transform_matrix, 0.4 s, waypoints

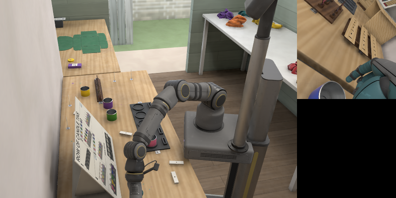R 339 540 76, -1 -1 -100, -7 100 0, 47, tips 13 -1 104, 13 79 106, 5 37 62. Base. Camera 240 1217 971, 8 -84 -53, -99 -10 1
matrix: -0.998 -0.070 -0.009 0.339 -0.070 0.998 -0.005 0.540 0.009 -0.005 -1.000 0.076; gripper: 0.047; thumb: 0.013 -0.001 0.104; index: 0.013 0.079 0.106; middle: 0.005 0.037 0.062
base: 0.000 0.000 0.000

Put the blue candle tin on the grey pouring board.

matrix: -0.998 -0.065 0.000 0.340 -0.065 0.998 -0.001 0.550 0.000 -0.001 -1.000 0.062; thumb: 0.013 -0.001 0.105; index: 0.013 0.079 0.105
